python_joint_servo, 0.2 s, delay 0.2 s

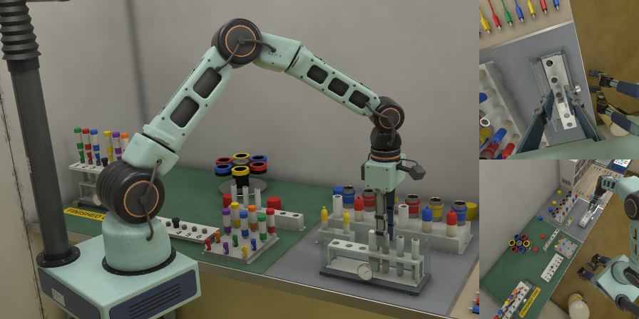R joints 9 41 -24 88 19 55 35, 525 -241 978, -1 0 -100, -96 -26 1, 27. Torso joints 407. Base. Camera -589 -1055 1640, 62 72 -32, 74 -67 -7
arm.servo_j([0.162, 0.717, -0.426, 1.540, 0.335, 0.964, 0.614])
arm.gripper.move(0.027)
torso.move(0.407)
base.move(0.000, 0.000, 0.000)

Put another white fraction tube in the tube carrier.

arm.servo_j([0.161, 0.711, -0.428, 1.539, 0.333, 0.972, 0.616])
